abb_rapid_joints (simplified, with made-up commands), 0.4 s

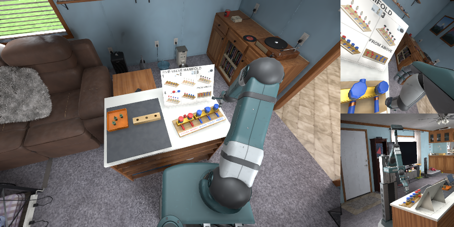R joints 20 51 102 -10 0, 624 -188 968, 1 0 -100, 94 -34 1, 49, tips 15 15 124, 24 79 125, 6 79 125. Torso joints 802. Base. Head 0 56. Camera 11 173 1746, 56 0 -83, 0 -100 0
MoveAbsJ [20.0,50.8,102.3,-10.4,0.1], v10, fine, tool0;
g_MoveTo 49.1;
Set_thumb [15.2,15.0,123.9];
Set_index [24.1,78.9,125.0];
Set_middle [6.3,79.2,125.4];
Set_torso [802.0];
Set_base [0.0,0.0,0.0];
Set_head [0.0,56.1];

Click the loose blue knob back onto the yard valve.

MoveAbsJ [25.2,40.6,115.1,-12.5,-0.1], v300, fine, tool0;
g_MoveTo 61.5;
Set_thumb [15.1,8.6,124.1];
Set_index [24.1,85.1,125.3];
Set_middle [6.3,85.3,125.4];
Set_base [0.1,0.0,0.0];
Set_head [-0.2,56.1];
